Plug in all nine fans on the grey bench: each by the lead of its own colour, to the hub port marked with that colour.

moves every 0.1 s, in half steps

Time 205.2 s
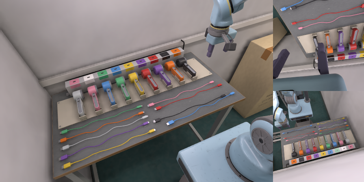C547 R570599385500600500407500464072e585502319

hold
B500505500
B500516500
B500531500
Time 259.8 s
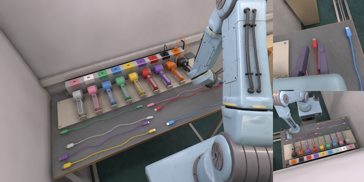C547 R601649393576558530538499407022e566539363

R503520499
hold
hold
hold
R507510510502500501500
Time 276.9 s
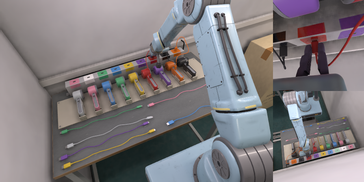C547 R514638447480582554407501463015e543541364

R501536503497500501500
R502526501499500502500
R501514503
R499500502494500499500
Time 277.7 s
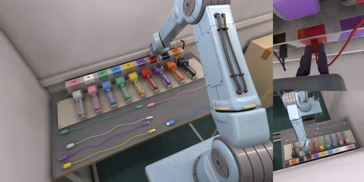C547 R514639447480582553407501463015e544541364

hold
hold
R503500499
R502494496498500499500
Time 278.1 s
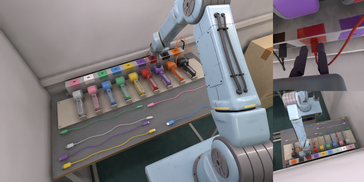C547 R514639447479582553407501463025e544541364

R500482491
R502462486495500498500
R504440482489500495500
R506424481485500493500
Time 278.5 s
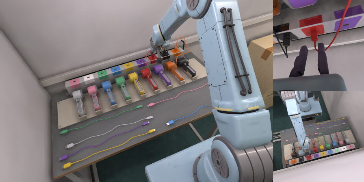C547 R515629444482586548407501463025e544535359

R507414479483500495500
R508408473479498493500
R506406461476492489500
R498428445471482487500
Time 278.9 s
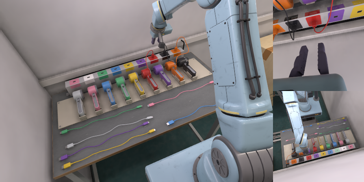C547 R516611438486592536408501461025e546526351

R491464426468472484500
R486500417469464482500
R482520413471462481500
R483530411474460480500
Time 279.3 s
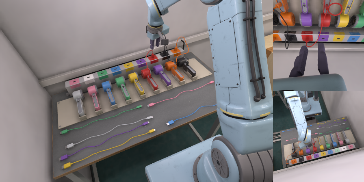C547 R513609418494599509422501437025e546523346

R482532413475460478500
R484530414476460476500
R483530416478460475500
R483528416481462474497
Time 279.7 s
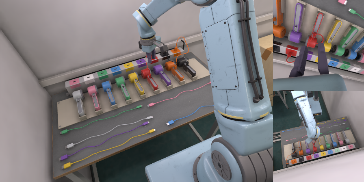C547 R509615399513599492445501416025e540522344

R484530414483462470500
R484530414485460469500
R484530414487460470500
R483528416490462469500
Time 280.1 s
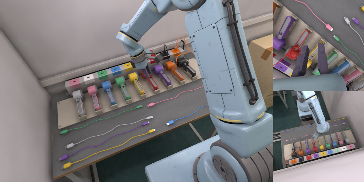C547 R506622380538592490472500404022e530522340

R484528418492462468500
R485528417495462467500
R483528416497462468500
R484530418499462469500
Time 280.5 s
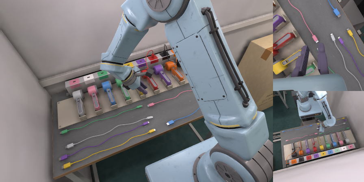C547 R502628362560580501502500400022e516524335

R484530418503462469500
R484536418505462469500
R485548421505464469500
R489562436507470475500
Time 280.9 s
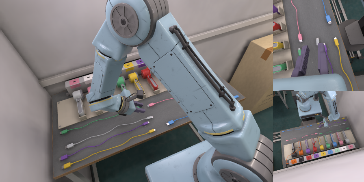C547 R498638345574563523530500404022e499531327

R493572453505478483500
R495568472502486490500
R497550488502494496500
R500528496e484526511
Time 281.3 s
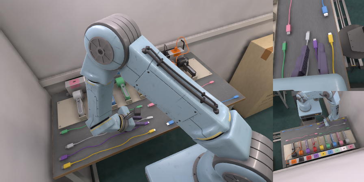C547 R497650339576557532538500408022e485543325

R500510500500500500500
hold
hold
R508512506
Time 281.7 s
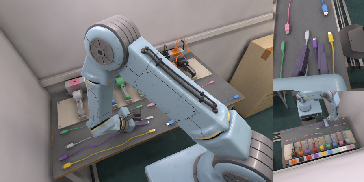C547 R498651339575558531538500408022e485544326

R517524512500498500500
R517530512
R513530510500498500500
R508526506
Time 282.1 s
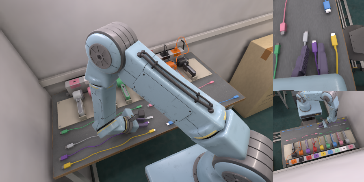C547 R501658342575557532539500408022e483549329

R504520502
R500510500
hold
R500504500500500500490
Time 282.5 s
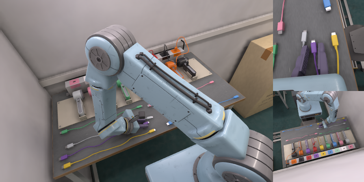C547 R501659342575557532539500408022e482551329

R500504500499500502490
R500504500499498502480
hold
hold
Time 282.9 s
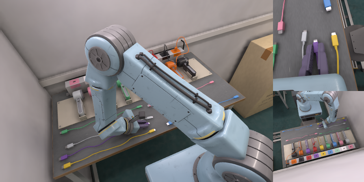C547 R501659342575557533540500408011e482551329

hold
hold
hold
R500494500
R501480503497502501500
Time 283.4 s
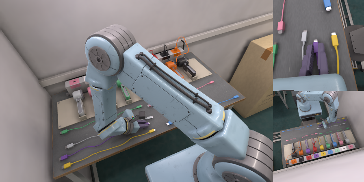C547 R501659342575557533540500408011e482550329

R510456511496508505500
R521442522493512510500
R536450538487522518500
R547464552484530526500
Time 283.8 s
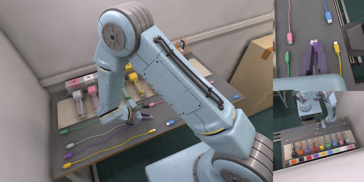C547 R506648346573565522531498405011e495538333

R552478560484536530500
R555484559486538531500
R554486561488536532500
R554484561489536535500
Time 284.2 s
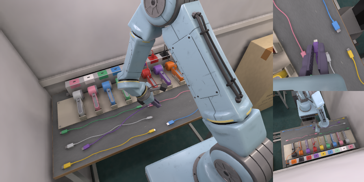C547 R518644360558582496505491401011e519529344

R556484562491540535500
R556486562493540534500
R555486564497540536500
R556484562499540537500
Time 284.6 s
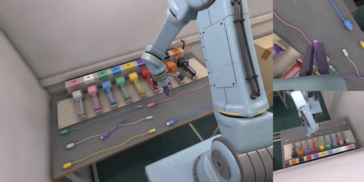C547 R530641373529593478479484404011e544526350

R557486563502542536500
R558486565504544535500
R555486564507544534500
R550486564511544535500
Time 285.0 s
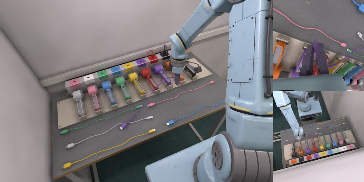C547 R542638387496597477454477414011e566526351

R536486562516546533500
R521486562522548529500
R498486558529548524500
R478488554532546516500
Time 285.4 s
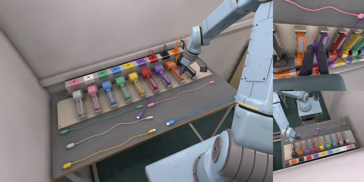C547 R548635399471596495434476429011e581527348

R457490547535542509500
R442492542538538504500
R432496540539536500500
R432502535536534498500
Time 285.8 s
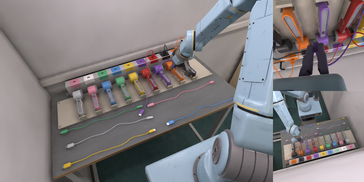C547 R538633410469590530416488448011e573524347

R444518528529526498500
R461536520521518496500
R478538510512510497500
R490528502505504498500
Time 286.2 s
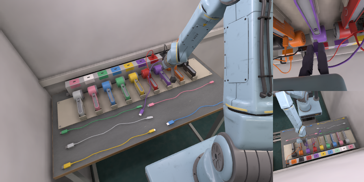C547 R528639416478582553407499463011e560527353

R498512499
hold
hold
hold
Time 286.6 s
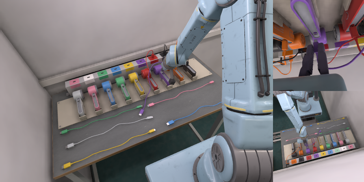C547 R527640416479582553407500463011e559528354

R498508499
R496514498498498499500
R498512499
R500508500
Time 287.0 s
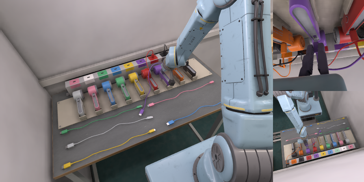C547 R527642416479582552407500462011e559529355

R500510500
R500512500
R500514500
R500520500
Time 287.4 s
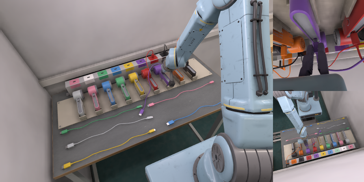C547 R527644416479582553407500462011e559531356

R500526500
R500528500
R500526500
R500524500
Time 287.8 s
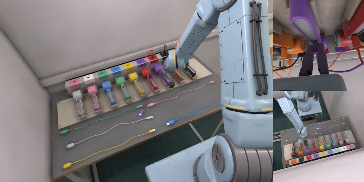C547 R527645416478581555407501462011e559532357

R500512500
R500498500
R500496500
R500496500498500499500
